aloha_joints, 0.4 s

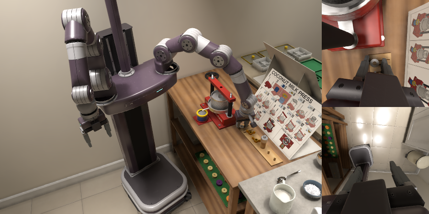R joints 31 -9 30 122 1 37 -31, 282 -319 1098, 1 0 -100, -1 -100 0, 78. L joints 29 63 38 53 -23 36 140, 397 433 790, -22 14 -97, 51 86 0, 35. Torso joints 802. Base. Camera 1081 -462 1831, -68 38 -63, 56 82 -11
[0.506, 1.092, 0.670, 0.922, -0.397, 0.626, 2.440, 0.37, 0.540, -0.157, 0.526, 2.128, 0.009, 0.637, -0.542, 0.83, 0.802, 0.000, 0.000, 0.000]

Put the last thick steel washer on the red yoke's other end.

[0.507, 1.093, 0.669, 0.922, -0.397, 0.627, 2.438, 0.00, 0.540, -0.157, 0.526, 2.128, 0.009, 0.637, -0.542, 0.83, 0.802, 0.000, 0.000, 0.000]
